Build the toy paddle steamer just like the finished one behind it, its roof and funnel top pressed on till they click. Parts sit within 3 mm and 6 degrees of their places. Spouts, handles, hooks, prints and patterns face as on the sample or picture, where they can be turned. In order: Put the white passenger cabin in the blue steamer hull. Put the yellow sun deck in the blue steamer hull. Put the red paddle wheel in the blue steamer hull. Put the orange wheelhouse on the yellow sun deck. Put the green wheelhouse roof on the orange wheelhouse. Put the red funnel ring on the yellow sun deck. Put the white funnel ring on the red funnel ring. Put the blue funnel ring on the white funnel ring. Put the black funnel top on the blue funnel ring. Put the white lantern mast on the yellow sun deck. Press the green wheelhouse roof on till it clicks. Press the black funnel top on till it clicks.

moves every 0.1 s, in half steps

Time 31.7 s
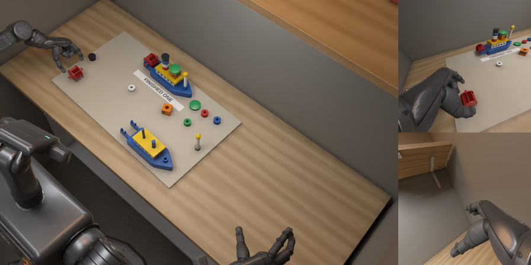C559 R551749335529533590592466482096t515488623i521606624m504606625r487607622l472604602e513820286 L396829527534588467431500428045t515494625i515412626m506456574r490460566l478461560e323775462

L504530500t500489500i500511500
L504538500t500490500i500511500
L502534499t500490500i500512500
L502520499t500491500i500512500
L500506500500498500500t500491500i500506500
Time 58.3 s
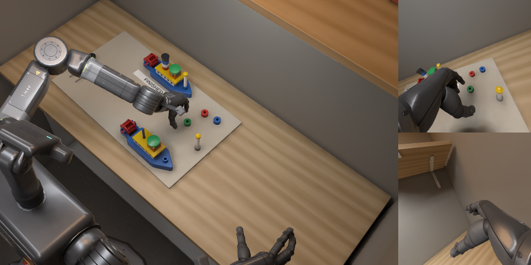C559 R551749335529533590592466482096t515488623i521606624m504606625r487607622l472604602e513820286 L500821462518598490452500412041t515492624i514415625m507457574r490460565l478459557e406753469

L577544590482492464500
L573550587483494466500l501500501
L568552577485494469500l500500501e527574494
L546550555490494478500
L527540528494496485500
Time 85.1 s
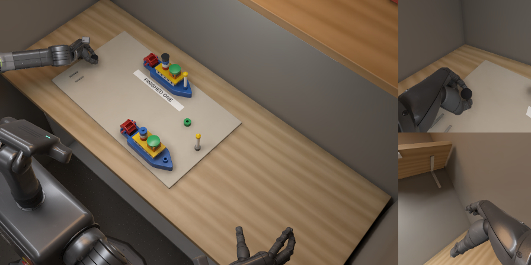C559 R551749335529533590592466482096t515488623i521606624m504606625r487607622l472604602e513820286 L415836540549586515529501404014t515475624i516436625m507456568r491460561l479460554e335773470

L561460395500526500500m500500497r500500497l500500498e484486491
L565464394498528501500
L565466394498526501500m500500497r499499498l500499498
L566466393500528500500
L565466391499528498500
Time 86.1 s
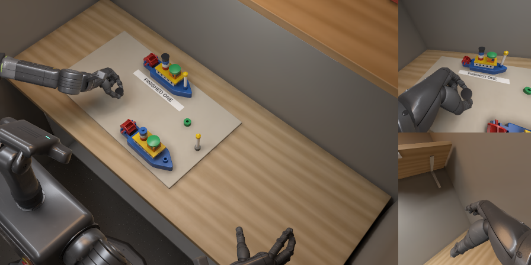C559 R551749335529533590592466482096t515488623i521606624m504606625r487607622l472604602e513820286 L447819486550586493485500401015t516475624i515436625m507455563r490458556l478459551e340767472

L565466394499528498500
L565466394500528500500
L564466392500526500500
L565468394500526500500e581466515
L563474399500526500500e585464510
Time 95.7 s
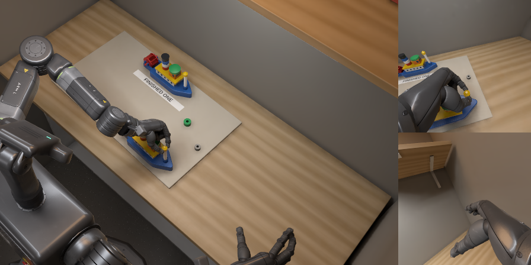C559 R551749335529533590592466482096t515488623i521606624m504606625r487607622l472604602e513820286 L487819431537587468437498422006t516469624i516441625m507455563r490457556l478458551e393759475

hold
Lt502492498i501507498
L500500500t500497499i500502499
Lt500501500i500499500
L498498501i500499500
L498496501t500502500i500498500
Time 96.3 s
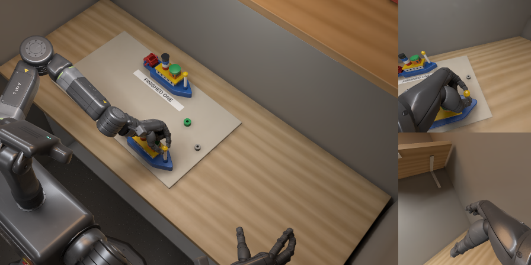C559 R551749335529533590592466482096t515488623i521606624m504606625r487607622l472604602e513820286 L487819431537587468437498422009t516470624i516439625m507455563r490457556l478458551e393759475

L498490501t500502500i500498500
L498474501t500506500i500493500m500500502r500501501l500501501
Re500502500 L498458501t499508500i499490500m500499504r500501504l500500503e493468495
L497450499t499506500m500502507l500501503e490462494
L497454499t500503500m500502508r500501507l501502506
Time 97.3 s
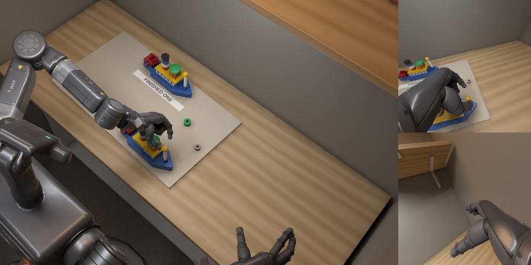C559 R551749335529533590592466482096t515488623i521606624m504606625r487607622l472604602e513820286 L487809431537587468437498422022t515479624i515428625m507457574r490460566l478461559e391752474

hold
hold
hold
Lt502499501i500497500
Lt522490500i500488501m499499512r500500502l501500501
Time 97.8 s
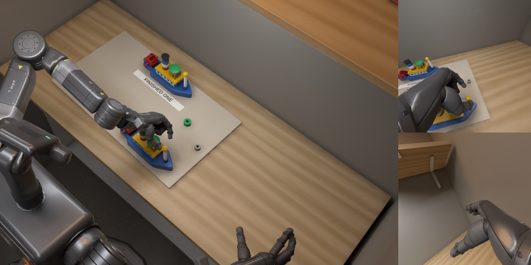C559 R551749335529533590592466482096t515488623i521606624m504606625r487607622l472604602e513820286 L487809431537587468437498422022t516479624i515427625m507457574r490460566l478461559e391752474

Lt545469489i503458493m497479541r499498525l500501510
Lt549449472i506445482m497430548r495463552l494485537
Lt527439458i509449474m499398516r493410538l485446541
Lt497445459i508473482m501418489r494405507l481423517
Lt485466475i505490492l484436490
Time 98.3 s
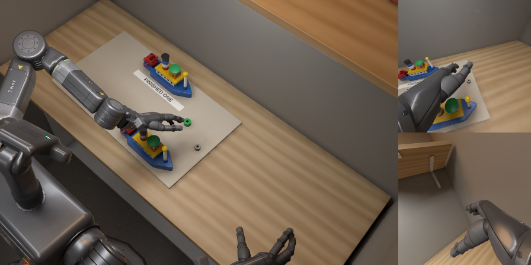C559 R551749335529533590592466482096t515488623i521606624m504606625r487607622l472604602e513820286 L487809431537587468437498422034t570411583i524363603m504361614r483380616l464411605e391752474

Lt491488490m500491493l494469483
Lt495503504i496516514m499514509r500501500l499491492
Lt496518512i491548526m499559518r501533515l503513508
Lt486532514i493577522m501594490r505581504l510554513
Lt475542505i497571508m503581456r506587469l517576487
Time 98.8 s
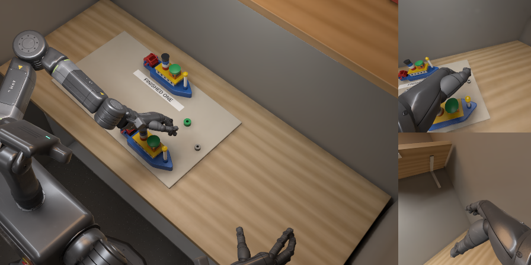C559 R551749335529533590592466482096t515488623i521606624m504606625r487607622l472604602e513820286 L487809431537587468437498422000t548421588i517423629m505435614r486424617l465419603e391752474

Lt471540497i500544497m502541451r505558448l514559462
Lt480525494i500516497r502519464l512524463
Lt488514495i500505499r501503488
Lt496503497i500503499r500500494l501501494
L496494502503498501500t499502499i500502499l500500496
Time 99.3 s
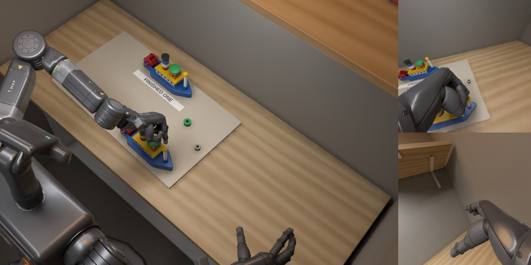C559 R551749335529533590592466482096t515488623i521606624m504606625r487607622l472604602e513820286 L487809431537587468437498422000t523454582i517452625m506456575r490460568l478462562e391752474

L493484504508496502500t498502499i500501500
L485480506516492505500i500501500
L476488511530484509500
L469502515542478514500i500501500e548450467
L468514516548474517500
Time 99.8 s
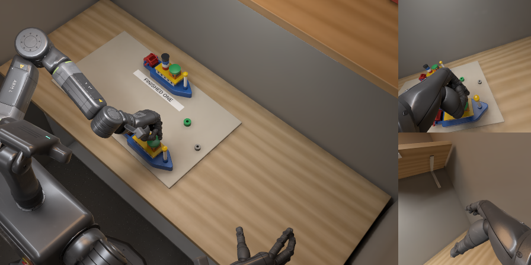C559 R551749335529533590592466482096t515488623i521606624m504606625r487607622l472604602e513820286 L482807434533594492446512417000t521456581i517453624m506456575r490460566l478461560e396745470

L468522517547474515500
L472530515542478514500
L475532514534484511500
L484532509522490506500
L491530505511494503500
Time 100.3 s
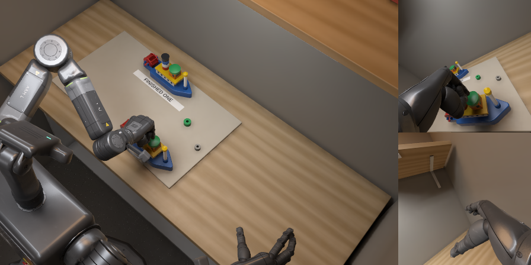C559 R551749335529533590592466482096t515488623i521606624m504606625r487607622l472604602e513820286 L477814438524594524457532416000t521456581i517453624m506456575r490460566l478461560e411742462

L496526502
L498522501
L498520501e511508496
L498518501
L498518501
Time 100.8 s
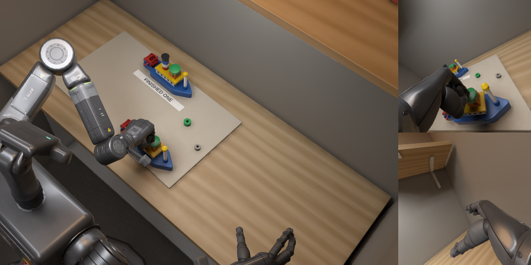C559 R551749335529533590592466482096t515488623i521606624m504606625r487607622l472604602e513820286 L477818439524594525457533416000t521456581i517453624m506456575r490460566l478461560e414744461

L498526501
L499532503499500503500i500498501
L499534503
hold
hold
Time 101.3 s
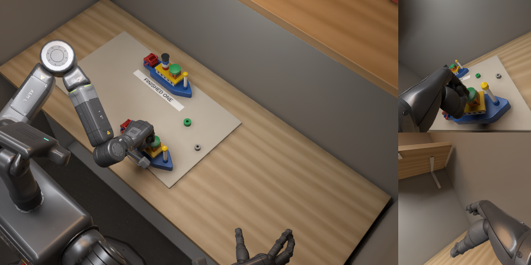C559 R550749334529533590592466482096t515488623i521606624m504606625r487607622l472604602e513820286 L476819438525593527458535416000t521456581i517451625m506456575r490460566l478461560e415746461

Li500501500
hold
hold
L500524504i500499500
L500514504
L500500504i500498501
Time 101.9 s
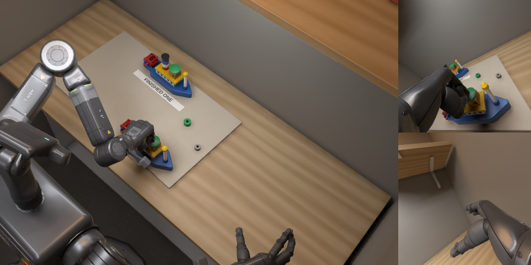C559 R551749334529533590592466482096t515488623i521606624m504606625r487607622l472604602e513820286 L477819438524593527458535416000t521456581i517452624m506456575r490460566l478461560e415745461

L497486504i500498501e490482499
L492466507
L484448513i499500500
L468448529i500501500
L452456545
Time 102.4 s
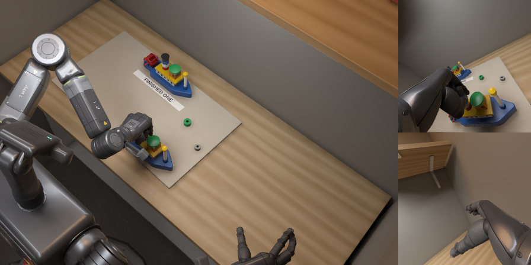C559 R551749335529533590592466482096t515488623i521606624m504606625r487607622l472604602e513820286 L475812440523594525457533416000t521456581i517451625m506456575r490460566l478461560e407740463

L453482544e433488523
L471508530e465498515
L489522513
L497522504
L498522501
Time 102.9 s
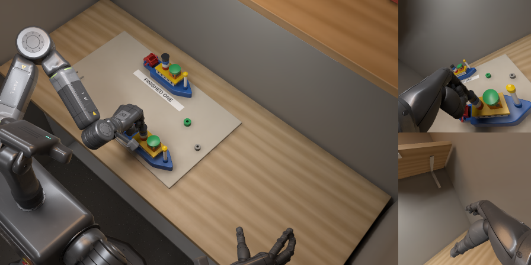C559 R551749335529533590592466482096t515488623i521606624m504606625r487607622l472604602e513820286 L468811447523594525457533416000t521456581i517452625m506456575r490460566l478461560e399740467

L496520502
L496518502
L496522502
L496530502
L497536504
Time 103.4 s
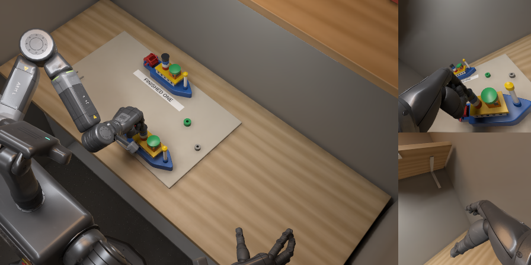C559 R551749334529533590592466482096t515488623i521606624m504606625r487607622l472604602e513820286 L468814447524593526458534416000t521456581i517451625m506456575r490460566l478461560e400742467

hold
L497534504i500502499
L498534505i500503499
hold
hold
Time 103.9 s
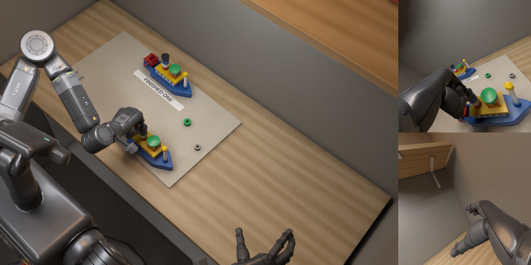C559 R551749334529533590592466482096t515488623i521606624m504606625r487607622l472604602e513820286 L468814447525593527458536417000t521456581i517450625m506456575r490460566l478461560e400742467

L497522504i500503499
L497510504i500503499
L498498505i501504499e495492498
L497484506e486482499
L491476521e468482504
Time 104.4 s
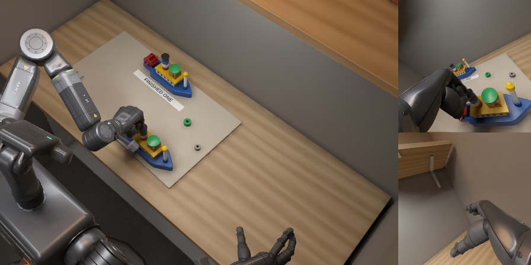C559 R551749335529533590592466482096t515488623i521606624m504606625r487607622l472604602e513820286 L468813448523594525457533416000t521456581i518454624m506456575r490460566l478461560e399741467

L486470540i499500500e447486511
L476466568i499498501e417488516
L471460589e394494520
L469456597e388500516
L470458594e397504509
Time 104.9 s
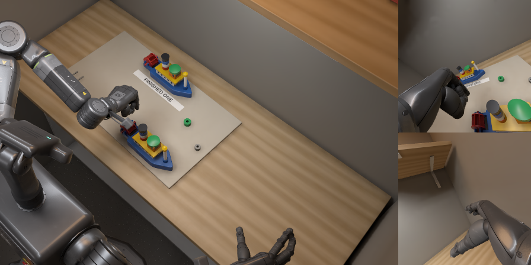C559 R551749335529533590592466482096t515488623i521606624m504606625r487607622l472604602e513820286 L463805461523594525457533416000t521456581i517453624m506456575r490460566l478461560e378739471

L475466575e426506502
L482476551e450504500
L491486525
L497494511
hold
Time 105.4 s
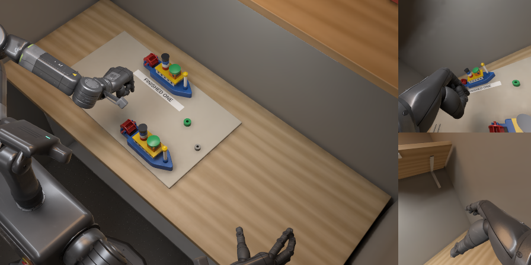C559 R551749335529533590592466482096t515488623i521606624m504606625r487607622l472604602e513820286 L459799475523594525457533416000t521456581i517453624m506456575r490460566l478461560e366739471

hold
hold
hold
hold
L500502500
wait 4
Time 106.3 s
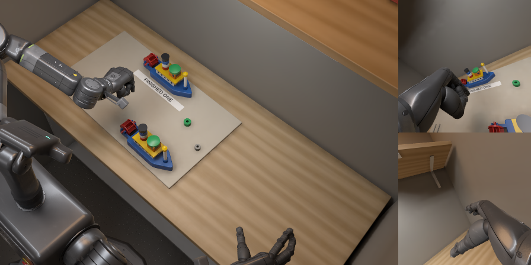C559 R551749335529533590592466482096t515488623i521606624m504606625r487607622l472604602e513820286 L459799475523594525457533416000t521456581i517453624m506456575r490460566l478461560e367739471

Lt500499508i499490503m500500504r500500501
Lt498508529i497471505m499495522r500501514l501502505
Lt496532542i499455502m498472543r499492537l500499526
Lt495551533i503455498m498449543r498456552l497475546
Lt496546513i505468495m499446525r498439540l493440537
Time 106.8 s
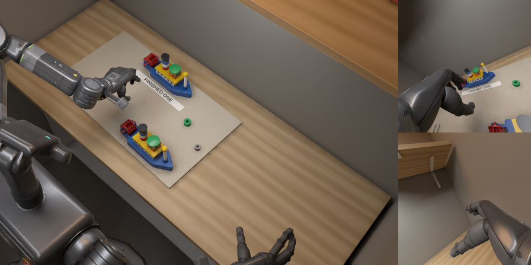C559 R551749335529533590592466482096t515488623i521606624m504606625r487607622l472604602e513820286 L459799475523594525457533416067t516494625i517406627m504419623r488436617l475450600e367739471

Lt498527500i504482496m500465507r499447516l494438514
Lt499511498i503492498m500484500r500473500l498464497
Lt500504499r500488498l501488495
Ll501495497
hold
